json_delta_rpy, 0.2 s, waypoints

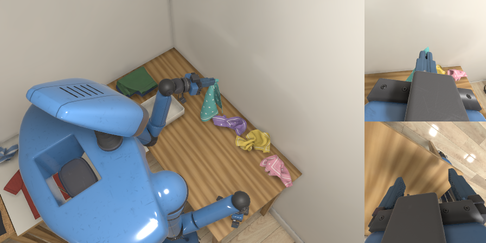R 351 -318 893, 0 -1 -100, -76 -65 0, 94. L 574 155 1261, 92 -26 -29, -27 -96 0, 2. Base. Camera -26 -515 2378, 28 44 -85, 80 -60 -5

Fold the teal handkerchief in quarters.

{"right": {"position": {"x": -0.2, "y": 0.2, "z": -0.2}}, "left": {"position": {"x": -14.3, "y": -34.2, "z": -2.4}, "rotation": {"roll": -0.3, "pitch": -0.6, "yaw": -2.0}, "grip": 0.03}, "base": {"forward": 0.0, "left": -0.1, "turn_left": 0.0}}
